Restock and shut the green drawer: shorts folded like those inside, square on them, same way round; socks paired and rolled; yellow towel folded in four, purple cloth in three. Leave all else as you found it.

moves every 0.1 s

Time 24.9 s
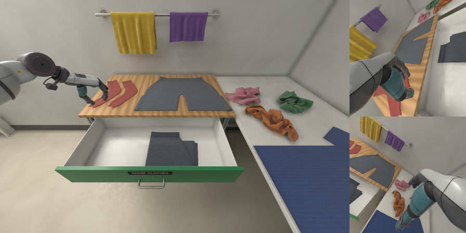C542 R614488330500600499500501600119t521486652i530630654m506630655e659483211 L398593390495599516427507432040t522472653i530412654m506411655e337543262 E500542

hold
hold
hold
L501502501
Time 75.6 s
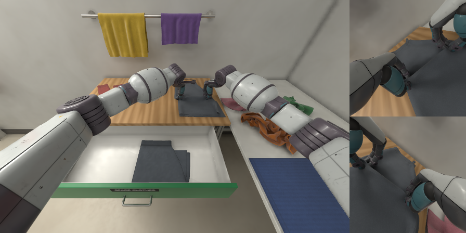C542 R558623440499600503487497599001t523553648i530573652m506576652e612578310 L510622440500600502486502401003t523449649i529427653m506425652e428567328 E500542

Rt502515494i500487496 Lt502483493i500515495m500507498
Rt502516493i499486495m500493498 Lt502482492i500516494m500507498
Rt502517493i499486495 Lt502481492
Rt502518493i499485495m501493498 Lt502480492i500517494m501507498
Ri500484495 Lm501507498
Rt502518492m501493498 Lt502480492i500518494m501508498
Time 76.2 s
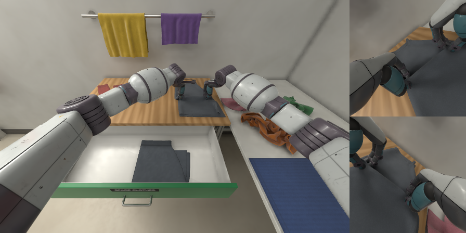C542 R558623440499600503487497599000t523554649i530573653m506573652e612578310 L510622440500600502486502401002t523449650i530427653m506427653e428567328 E500542

Rt502520492i499483494m500492498 Lt502479491i499519493m500508497
Ri499483493 Lm500509497
Rt502521491i499482493m500492497 Lt501478491
Rt502521491m500491497
Ri499481493 Lt502477490i500519492
Li500520492m501509496
Rt502522490m501491496
Rt502523490i500481492
hold
R500499500 L499501500
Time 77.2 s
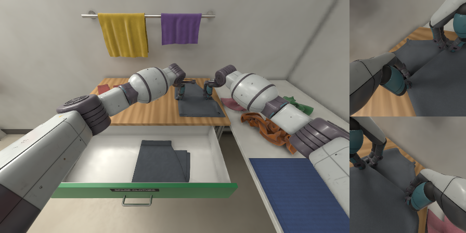C542 R558623440499600503486497599000t524553650i530572654m506572654e612578310 L510622440500600502486502401001t524449650i531428654m506428654e428567328 E500542

R500496500i499480492 L500498500
R500493500m500491496 L500494500
R500490500 L500491500m500509496
R500488500m501491496 L499488500t501476490
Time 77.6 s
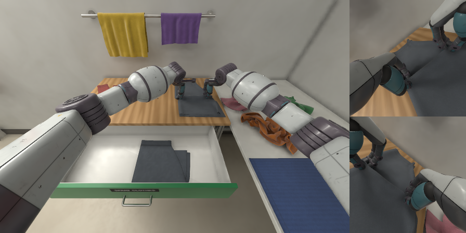C542 R558621440499600503487497599000t524553651i531572654m505571653e612576310 L510620440500600501486501401001t524449650i531428654m507428654e427566328 E500542

R500487500t502524489 L500487500
R500486500 L500485500
R501484501 L500484500i498520492m500509496
R501483501m500491496 L499482500
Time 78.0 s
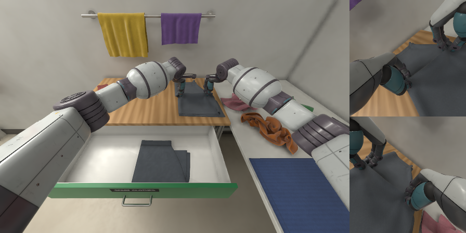C542 R558614440499600502487497599000t524553651i531572654m506571653e612574310 L510613440500600501486501401001t524449651i531428654m506428654e427564329 E500542

R500481500 L500481500e498488502
R500479500 L500479500e498487502
R500479500 L500480500i499521492m501509496e500489502
R499487500 L500487500t502475489
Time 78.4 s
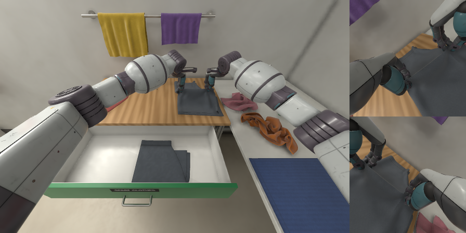C542 R558606440499600503487497599000t524554651i531572654m506571654e613571312 L510605440500600502486502401001t524449651i531428654m506429654e426559329 E500542

L500495500
R500501500 Lm501510496
hold
Lm500510496
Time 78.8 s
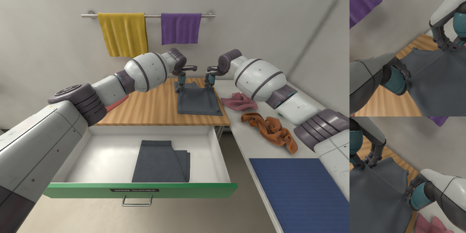C542 R558605440499600502487498599000t524553651i531572654m506571654e613570312 L510604440500600501486501401001t524450651i531429654m507429654e427558329 E500542

hold
R500499499
R500499499 L500499499i498521491
Lt501474489
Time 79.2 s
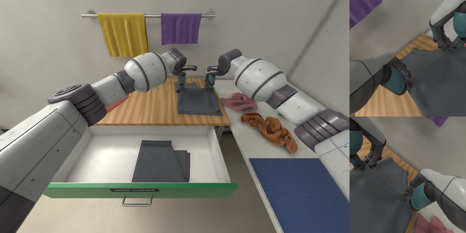C542 R558604440499600502487497599000t524554651i531572654m506571654e613570312 L510604440500600501486501401000t524450651i532429654m505430654e426558329 E500542

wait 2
Lt501473488
L500500500
R500498500 L500498500
R500492500 L500492500
R500486500 L500486500
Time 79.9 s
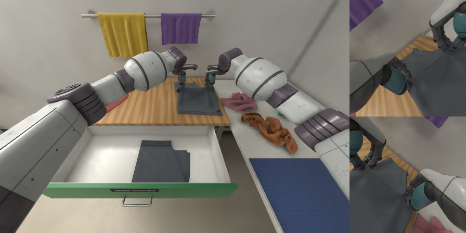C542 R558602440499600502487497599000t524554651i531572654m506571654e613570312 L510602440500600501486501401000t524450652i532429654m505430654e426558329 E500542

R500483499e502489502 L500483500
R500483499 L500483500
R501482500 L500482500
R500483501 L500483500
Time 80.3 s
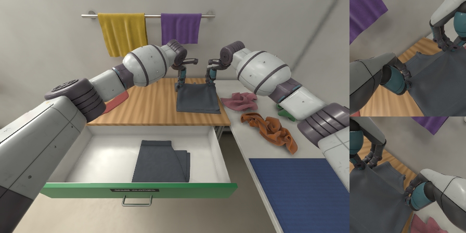C542 R558596440499600503486497599000t524554651i531572654m506571654e613566313 L510595440500600501486501401000t524450652i532429654m505430654e427555330 E500542

R500484501 L499483500
R500484500 L499484500
R500483500 L500483500
R500482500 L501482500e500488501
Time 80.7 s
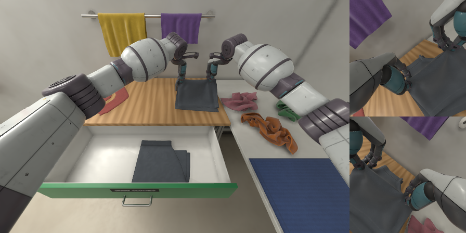C542 R558588440499600502486497599000t524554651i531572654m506571654e613563314 L510588440500600501486501401000t524450652i532429654m505430654e427552330 E500542

R500483500 L500482500
R500485500 L499484500
R500490500 L500491500
hold
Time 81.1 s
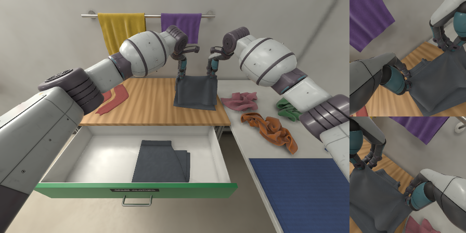C542 R558583440499600502486497599000t524554651i531572654m506571654e612560315 L510582440500600501486501401000t524450652i532429654m505430654e427548331 E500542

L500500500
hold
hold
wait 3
R500505500500500502500
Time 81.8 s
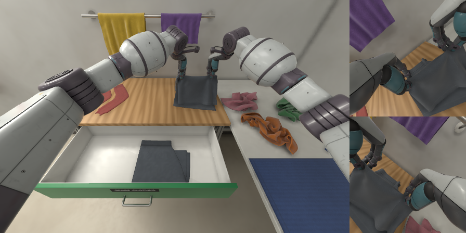C542 R558583440499600502486497599000t524554651i531572654m506571654e612560315 L510582440500600501486501401000t524450652i532429654m505430654e427548331 E500542

R499511499500500505500
R499514499500500506500
R499513500500500507500
R499514500500500507500
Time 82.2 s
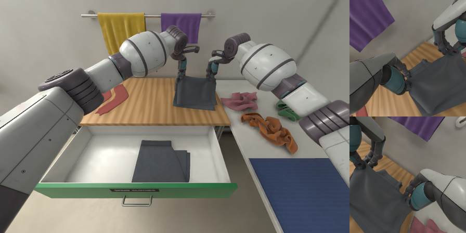C542 R558588440491600502487496599000t524554651i531572654m506570654e613565313 L510582440500600501486501401000t524450652i532429654m505430654e427548331 E500542

R499513500500500507500e504509495
R498514499500500507500e504509495
R499513500500500507500e503510495
R499514500500500507500
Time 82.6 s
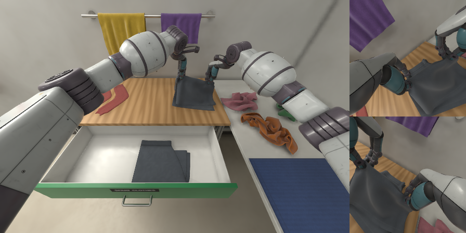C542 R557594440481598502487495599000t524554651i531572654m506570654e615569311 L510582440500600501486501401000t524450652i532429654m505430654e427548331 E500542

R500513500500500506500
R500508500
hold
hold
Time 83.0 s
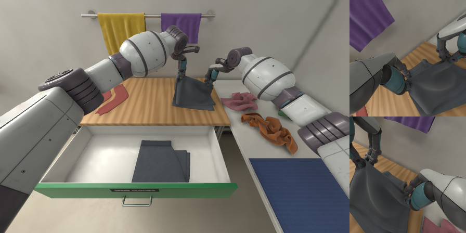C542 R556597440476597502487495599000t524553651i531572654m506570654e615572310 L510582440500600501486501401000t524450652i532429654m505430654e427548331 E500542

R500500499
R500499498 L500500499
R501494494500500498500 L500500494
R502489490500500496500 L500500489
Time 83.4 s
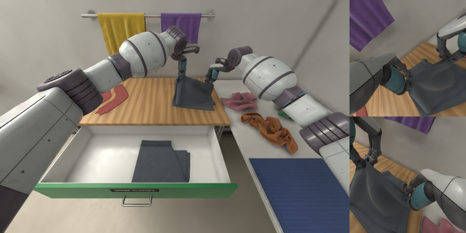C542 R557596438478598502487495599000t524554651i531572654m506570654e616571309 L510583438500600501486501401000t524450652i532429654m505430654e426548330 E500542

R501486487500500495500 L500500486
R500487486500500495500 L500500486
R501489487500500494500 L500502486
R502491487500500494500 L500503487
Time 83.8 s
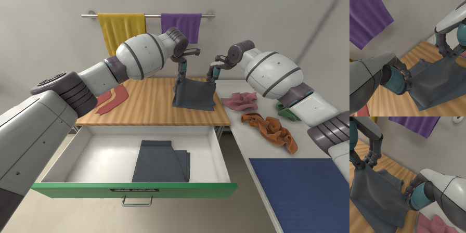C542 R557591432486599503487495599000t524554651i531572654m506570654e620569307 L510583433500600502486502401000t524450652i532429654m505430654e422550330 E500542

R501492487500500495500 L500504487
R501493486499500495500 L500504486e489501497
R501494486499500495500 L500504486
R500496486500500494500 L500503486
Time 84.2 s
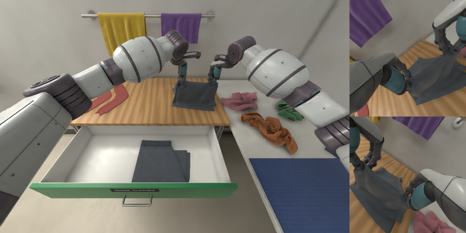C542 R558588427493600503487496599000t524554651i531572654m506570654e623567306 L510585428500600502486502401000t524450652i532429654m505430654e417551329 E500542

R499498486500499494500e507494496 L500505485
R499498486500499495500 L500505486
R500500486499500497500 L499505486
R500503485 L500506485
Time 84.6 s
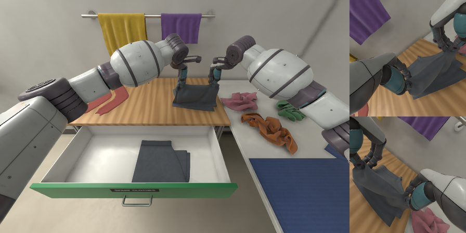C542 R558588421500600503486497599000t524554651i531572654m506570654e626566304 L510587421500600502486502401000t524450652i532429654m505430654e413553327 E500542

R500505485 L500508485
R501506485 L500509485
R501508485 L500510485
R500510485 L500510485
